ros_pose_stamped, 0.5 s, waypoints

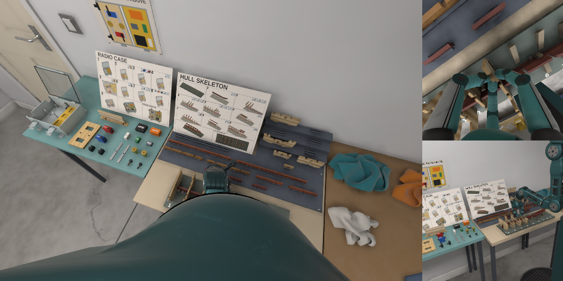R 348 22 855, -7 -13 -99, -94 -31 11, 4, tips 0 -9 149, 12 7 153, -8 4 150. Base. Camera 98 11 1642, 52 9 -85, 16 -99 0
pose: {position: {x: 0.3479, y: 0.0224, z: 0.8549}, orientation: {x: 0.810, y: -0.582, z: 0.012, w: 0.075}}
gripper: {position: 0.0040}
thumb: {thumb_x: 0.0000, thumb_y: -0.0086, thumb_z: 0.1489}
index: {index_x: 0.0117, index_y: 0.0068, index_z: 0.1535}
middle: {middle_x: -0.0076, middle_y: 0.0044, middle_z: 0.1497}
base: {forward: 0.0000, left: 0.0000, turn_left: 0.000}

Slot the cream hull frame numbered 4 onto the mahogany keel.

pose: {position: {x: 0.3479, y: 0.0222, z: 0.8541}, orientation: {x: 0.810, y: -0.582, z: 0.012, w: 0.074}}
gripper: {position: 0.0209}
thumb: {thumb_x: 0.0000, thumb_y: -0.0205, thumb_z: 0.1487}
index: {index_x: 0.0171, index_y: 0.0100, index_z: 0.1536}
middle: {middle_x: -0.0146, middle_y: 0.0084, middle_z: 0.1487}
base: {forward: 0.0000, left: 0.0000, turn_left: -0.001}
